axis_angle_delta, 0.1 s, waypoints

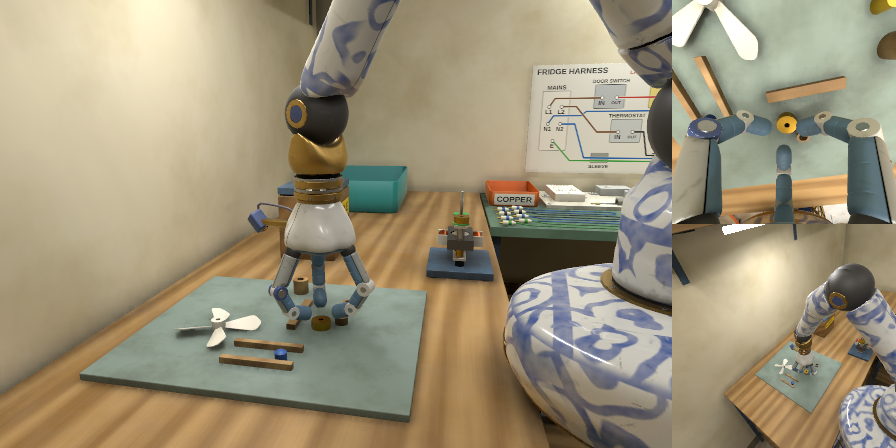R 454 29 30, 0 0 -100, -54 -84 0, 31, tips 0 -23 133, 20 12 132, -20 12 133. Base. Camera 211 558 290, 37 -90 -24, -92 -38 -1

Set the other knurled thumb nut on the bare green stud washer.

position: 0.2 -0.2 -0.6; gripper: 3.0; thumb: 0.0 0.1 0.0; index: 0.0 0.0 0.0; middle: 0.0 0.0 0.0
base: 0.0 0.0 0.0
